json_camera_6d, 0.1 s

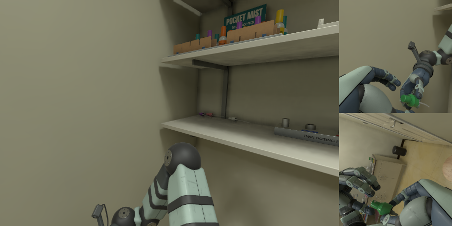R -176 343 238, 17 -15 -97, -69 69 -22, 8, tips 13 24 104, 14 52 106, 5 38 53, -8 36 47. L -194 317 211, 48 65 59, 55 30 -78, 47, tips 13 -9 104, 20 -67 105, 5 -70 105, -8 -34 55. Base. Head -70 10. Camera 891, 0 -98 -18
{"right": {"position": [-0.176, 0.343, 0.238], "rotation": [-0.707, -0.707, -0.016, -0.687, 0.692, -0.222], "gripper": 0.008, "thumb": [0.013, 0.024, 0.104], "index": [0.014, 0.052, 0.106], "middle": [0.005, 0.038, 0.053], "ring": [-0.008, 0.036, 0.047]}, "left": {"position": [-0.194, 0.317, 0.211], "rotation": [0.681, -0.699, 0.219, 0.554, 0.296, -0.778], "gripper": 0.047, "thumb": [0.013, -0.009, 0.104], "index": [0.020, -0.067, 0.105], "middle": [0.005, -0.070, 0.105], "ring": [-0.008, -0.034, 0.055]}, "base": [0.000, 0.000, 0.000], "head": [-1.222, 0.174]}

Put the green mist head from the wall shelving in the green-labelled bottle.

{"right": {"position": [-0.175, 0.343, 0.238], "rotation": [-0.707, -0.707, -0.016, -0.687, 0.692, -0.222], "gripper": 0.000, "thumb": [0.014, 0.040, 0.100], "index": [0.016, 0.037, 0.100], "middle": [0.005, 0.038, 0.053], "ring": [-0.008, 0.035, 0.047]}, "left": {"position": [-0.187, 0.324, 0.218], "rotation": [0.678, -0.702, 0.219, 0.551, 0.288, -0.783], "gripper": 0.038, "thumb": [0.013, -0.014, 0.104], "index": [0.020, -0.062, 0.105], "middle": [0.005, -0.065, 0.105], "ring": [-0.008, -0.033, 0.055]}, "base": [0.000, 0.000, 0.000], "head": [-1.220, 0.175]}
